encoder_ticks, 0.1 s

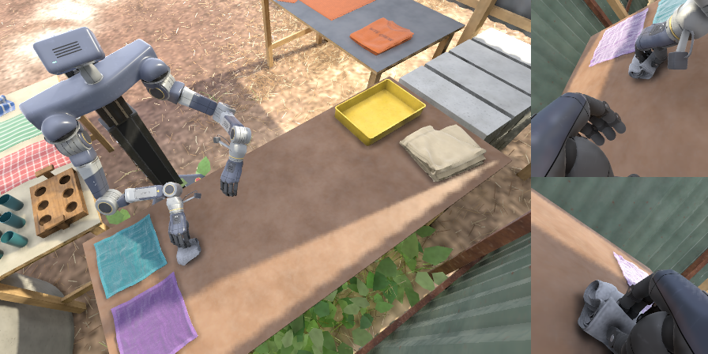R joints 22 28 -71 84 -37 -84 84, 565 -143 826, 38 -26 -89, 74 -49 46, 8, tips 17 41 122, 20 64 126, 5 63 125, -12 58 121, -28 59 109. L joints 34 59 -50 73 77 -84 -47, 568 138 954, 3 -9 -100, -35 93 -9, 49, tips 15 -15 124, 21 -79 125, 4 -79 126, -13 -79 122, -28 -81 109. Torso joints 572. Base. Camera 1164 -117 1959, -43 32 -84, 70 70 -9
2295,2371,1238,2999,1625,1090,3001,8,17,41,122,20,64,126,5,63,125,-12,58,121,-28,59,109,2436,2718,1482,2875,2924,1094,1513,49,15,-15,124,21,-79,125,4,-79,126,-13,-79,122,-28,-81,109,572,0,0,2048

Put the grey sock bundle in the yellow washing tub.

2294,2378,1246,3017,1637,1081,2979,0,20,71,106,19,40,117,5,51,120,-12,54,119,-28,58,109,2436,2718,1482,2876,2924,1094,1513,49,15,-15,124,21,-79,126,4,-79,126,-13,-79,122,-28,-82,109,571,0,0,2048
